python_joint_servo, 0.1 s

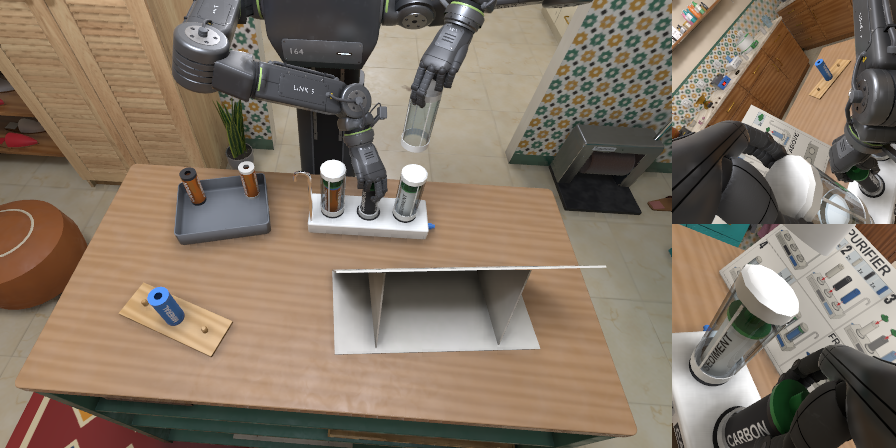R joints 95 3 -109 106 50 -64 88, 426 138 121, 0 0 -100, 86 50 0, 36, tips 13 12 105, 20 60 106, 6 61 105, -9 36 47, -18 35 42. L joints 149 76 -119 133 103 -68 26, 388 219 353, 0 0 -100, -85 53 0, 49, tips 13 -6 104, 20 -68 105, 6 -67 105, -8 -36 47, -18 -35 43. Torso joints 740. Base. Camera 1012 85 775, -59 -3 -80, -6 100 2
right.servo_j([1.652, 0.046, -1.905, 1.848, 0.869, -1.118, 1.539])
right.gripper.move(0.036)
right.move_thumb(0.013, 0.012, 0.105)
right.move_index(0.020, 0.060, 0.106)
right.move_middle(0.006, 0.061, 0.105)
right.move_ring(-0.009, 0.036, 0.047)
right.move_little(-0.018, 0.035, 0.042)
left.servo_j([2.601, 1.323, -2.080, 2.325, 1.804, -1.190, 0.459])
left.gripper.move(0.049)
left.move_thumb(0.013, -0.006, 0.104)
left.move_index(0.020, -0.068, 0.105)
left.move_middle(0.006, -0.067, 0.105)
left.move_ring(-0.008, -0.036, 0.047)
left.move_little(-0.018, -0.035, 0.043)
torso.move(0.740)
base.move(0.000, 0.000, 0.000)

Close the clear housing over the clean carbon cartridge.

right.servo_j([1.680, 0.049, -1.894, 1.857, 0.899, -1.120, 1.533])
right.gripper.move(0.047)
right.move_thumb(0.013, 0.005, 0.105)
right.move_index(0.020, 0.070, 0.106)
right.move_middle(0.006, 0.070, 0.105)
right.move_ring(-0.009, 0.035, 0.050)
right.move_little(-0.018, 0.033, 0.044)
left.servo_j([2.604, 1.321, -2.077, 2.322, 1.810, -1.194, 0.458])
left.gripper.move(0.035)
left.move_thumb(0.014, -0.040, 0.097)
left.move_index(0.018, -0.051, 0.102)
left.move_middle(0.005, -0.052, 0.101)
left.move_ring(-0.008, -0.036, 0.046)
torso.move(0.739)
